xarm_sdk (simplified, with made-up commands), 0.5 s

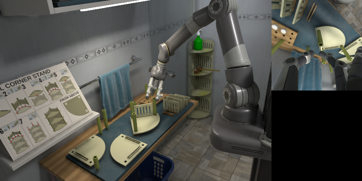R 556 -233 209, 32 14 -94, -29 96 4, 15, tips 0 -20 176, 30 124 157, 0 18 178, -30 123 159. Base. Camera 100 949 802, 40 -82 -42, -91 -40 -9
arm.set_servo_cartesian([556.1, -232.7, 208.8, 177.4, 20.5, -164.1])
arm.set_gripper_position(81)
arm.move_thumb(0.0, -20.1, 175.6)
arm.move_index(30.3, 124.4, 157.3)
arm.move_middle(0.0, 17.7, 178.0)
arm.move_ring(-30.3, 122.7, 158.8)
base.move(0.0, 0.0, 0.0)

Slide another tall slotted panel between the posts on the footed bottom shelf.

arm.set_servo_cartesian([485.4, -302.4, 202.9, 179.3, 20.3, -183.9])
arm.set_gripper_position(84)
arm.move_thumb(0.0, -20.3, 175.6)
arm.move_index(30.3, 124.4, 157.4)
arm.move_middle(0.0, 17.5, 178.0)
arm.move_ring(-30.3, 125.5, 156.2)
base.move(0.1, 0.0, 0.0)
